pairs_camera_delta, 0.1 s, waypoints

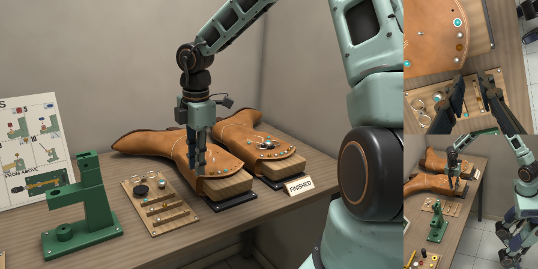R -14 78 834, 0 90 43, 49 37 -79, 24. Base. Camera 1345, 0 -91 -42

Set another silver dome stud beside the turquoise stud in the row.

position x=-63 y=+15 z=-30 rotation rx=+0.4 ry=+0.1 rz=+0.4 | base forward=+0 left=+0 turn_left=+0.0
